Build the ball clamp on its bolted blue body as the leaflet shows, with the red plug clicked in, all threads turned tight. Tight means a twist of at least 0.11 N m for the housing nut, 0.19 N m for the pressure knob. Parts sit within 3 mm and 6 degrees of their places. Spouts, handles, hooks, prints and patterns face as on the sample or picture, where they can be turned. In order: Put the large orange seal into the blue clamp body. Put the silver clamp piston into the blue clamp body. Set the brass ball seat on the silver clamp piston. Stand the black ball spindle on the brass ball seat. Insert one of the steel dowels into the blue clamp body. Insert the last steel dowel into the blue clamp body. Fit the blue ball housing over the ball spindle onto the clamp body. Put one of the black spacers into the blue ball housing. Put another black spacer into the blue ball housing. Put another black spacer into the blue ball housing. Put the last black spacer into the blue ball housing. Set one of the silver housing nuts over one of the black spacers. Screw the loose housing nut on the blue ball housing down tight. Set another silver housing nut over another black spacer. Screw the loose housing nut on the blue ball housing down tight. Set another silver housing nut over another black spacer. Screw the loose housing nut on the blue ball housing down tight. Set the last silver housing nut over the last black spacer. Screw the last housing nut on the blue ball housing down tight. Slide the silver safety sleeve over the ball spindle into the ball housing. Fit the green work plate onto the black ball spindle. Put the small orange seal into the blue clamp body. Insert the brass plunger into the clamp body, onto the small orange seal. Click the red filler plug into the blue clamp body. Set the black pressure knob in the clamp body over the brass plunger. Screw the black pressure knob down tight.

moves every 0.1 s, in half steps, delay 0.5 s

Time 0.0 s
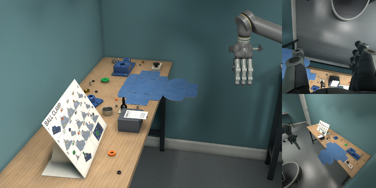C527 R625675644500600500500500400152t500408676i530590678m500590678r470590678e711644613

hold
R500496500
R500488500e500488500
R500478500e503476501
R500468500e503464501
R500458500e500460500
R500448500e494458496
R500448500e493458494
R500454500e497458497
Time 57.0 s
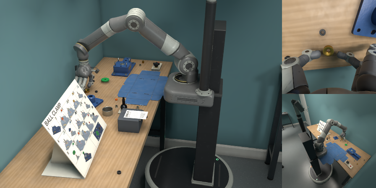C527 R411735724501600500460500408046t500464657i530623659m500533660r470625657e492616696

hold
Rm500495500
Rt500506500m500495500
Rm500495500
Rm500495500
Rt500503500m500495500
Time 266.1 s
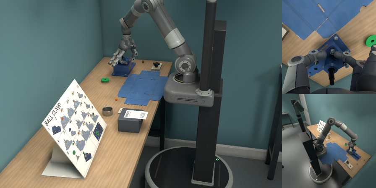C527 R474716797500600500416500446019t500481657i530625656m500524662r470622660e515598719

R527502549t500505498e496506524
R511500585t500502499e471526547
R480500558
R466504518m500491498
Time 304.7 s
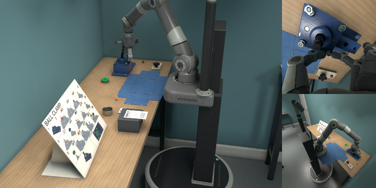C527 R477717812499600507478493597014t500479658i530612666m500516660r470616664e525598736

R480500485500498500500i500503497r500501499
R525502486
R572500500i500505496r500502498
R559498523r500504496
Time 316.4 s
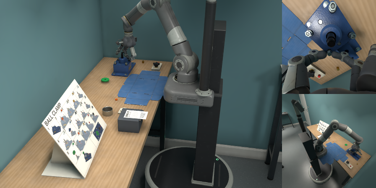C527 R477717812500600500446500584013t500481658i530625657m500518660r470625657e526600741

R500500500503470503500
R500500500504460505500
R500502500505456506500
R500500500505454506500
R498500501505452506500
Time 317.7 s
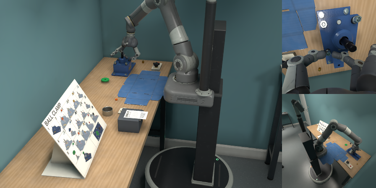C527 R477717813491600504407490535015t500480658i530625657m500518660r470625657e534598742

Rt500512493i500496504m500484489r500494505
Rt500519488i500493506m500475481r500493506
Rt500520487i500491507m500473481r500492506
Rt500521487i500490508r500492506
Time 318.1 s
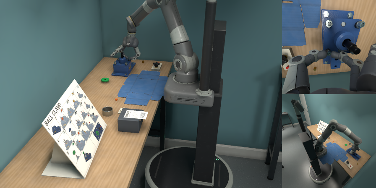C527 R477717813489599503404488524009t500482658i530625657m500515660r470625657e535597743

Ri500493505m500472480r500492506
Ri500497502r500492505
Ri500498501r500492505
Ri500497502r500492505
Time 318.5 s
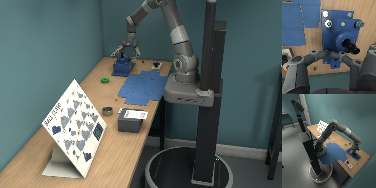C527 R477717813489599503404488524007t500482658i530621660m500512659r470620660e535597743

R498500501500504500500i500496502r500492505
R498500501500514500500i500495503r500492505
R498502501500524500500i500497502r500491504
R498502501501534502500t500521486i500496502r500494503e498498496
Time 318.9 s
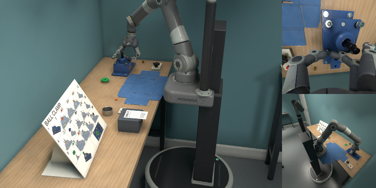C527 R477717813489599503404488524007t500483658i530609669m500513659r470611667e535597743

R498502501501542502500
R498502501498546501500i500499501r500498501
R498502501498546501500i500498501
R498502501500546500500
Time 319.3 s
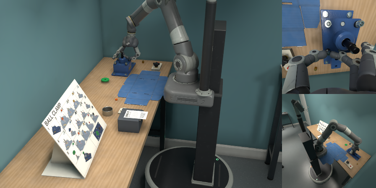C527 R477717813489599504405489528007t500483658i530605672m500513660r470602673e535597742

R498502501500542500500i500502499m500471479
R498502501500528500500i500500499
hold
R498504501500504500500i500501499
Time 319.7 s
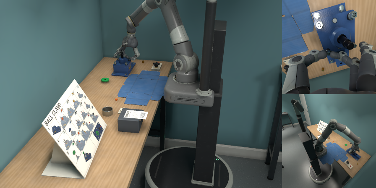C527 R477717813490599506416488554007t500483658i530602674m500513660r470596676e534597741

Ri500497501
Ri500495502
R498504501500502500500i500496502
Ri500496502
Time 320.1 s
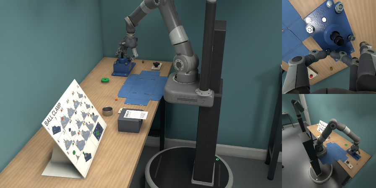C527 R477717813492599509434488574007t500482659i530603673m500513660r470595676e532597739

hold
Rt500516489i500498501m500477485
R498502501t500506497i500501500m500491496
Rt500499500i500502499m500501500
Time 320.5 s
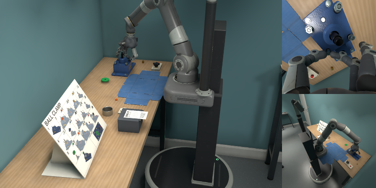C527 R477717813492599509435488575007t500482659i530599675m500513660r470595676e531597738

Rt500498500m500502500
R497502499t500496500m500504500
Rt500496500m500505500
Rt500495499i500513492m500506500r500514492
Ri500517490r500517491
Rt500499499i500519488r500517490
R500492500i500514490r500515490
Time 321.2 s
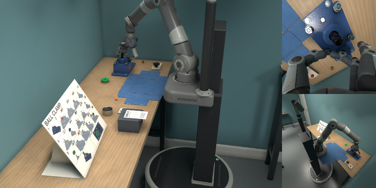C527 R477717813492599509436488576009t500481659i530597676m500513660r470595676e531597738

R500474500t500501500i500511491r500513490
R500452500i500508494r500511492
R502432499i500505496
R499420494t500494500m500507500r500503497
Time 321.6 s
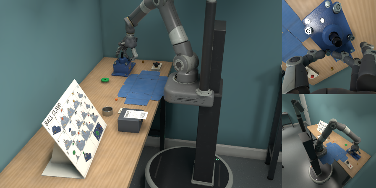C527 R476717813492599509436488576019t500476658i530606670m500519660r470605671e531597738

R496422478t500486502m500515502r500501499
R491432458499498498500t500483509m500523515
R488454431t500479517m500520517
R486478412497496499500
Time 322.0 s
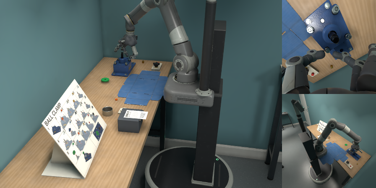C527 R477712813492599509436488576020t500477658i530622659m500520660r470621660e533595737

R483500402497496499500
R483512402498496496500
R483518400497496497500
R483518400497496499500
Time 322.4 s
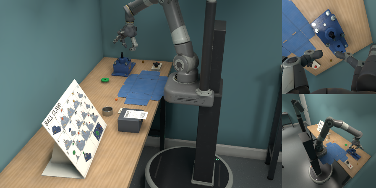C527 R476695808492599509435488575043t500467660i530624657m500533664r470624657e538591729

R483516400497496499500
R483516400497496497500
R483518400497496497500
R484518399497496499500
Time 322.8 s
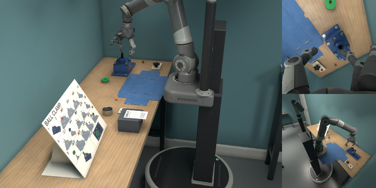C527 R472694787493599508433490574072t500450676i530624657m500546677r470625657e544587719

R485516401497496499500
R483516400497496499500
R483518400497496499500
R483516400497496499500
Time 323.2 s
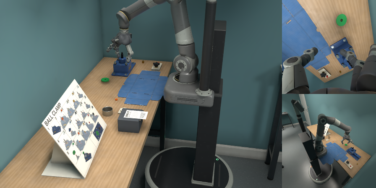C527 R469697765494600506431491572071t500452675i530624657m500546677r470625657e547586713

R485516401497496497500
R483516402497496497500
R483518400497496499500
R483518400497496499500
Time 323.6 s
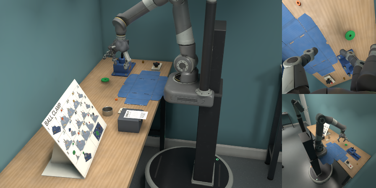C527 R465701743495600505429493570071t500452675i530624657m500546677r470625657e549585708

R484516399497496499500
R483516400497496499500
R483516400497496499500
R483516402497496499500
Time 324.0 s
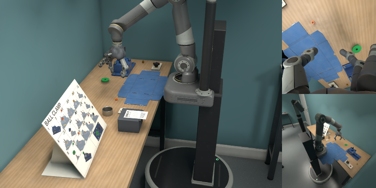C527 R461705721497600504427495568071t500452675i530624657m500546677r470625657e547585706

R485518401497496499500
R484518399497496499500
R483516400497494499500
R482516405497496499500
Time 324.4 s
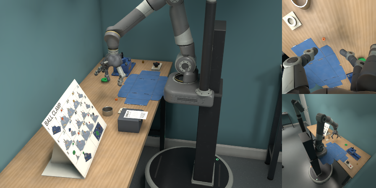C527 R458709699498600503425496566071t500452675i530624657m500546677r470625657e542586704

R486516412497496499500
R490518430e464518488
R493522461
R496520486
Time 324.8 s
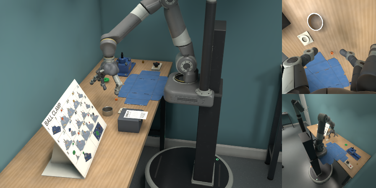C527 R454713676499600502423498564071t500452675i530624657m500546677r470625657e533589700

R498512496
hold
R501500502
hold
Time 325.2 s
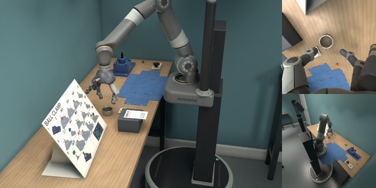C527 R451716657500600501421499561071t500452675i530624657m500546677r470625657e523593696

hold
R502518499
R504536498
R504542498499498498500
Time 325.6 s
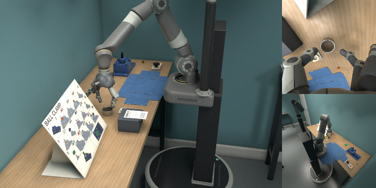C527 R450719655500600501421500561071t500452675i530624657m500546677r470625657e521594695

R504540498
R502534499
R500526500
R500514500
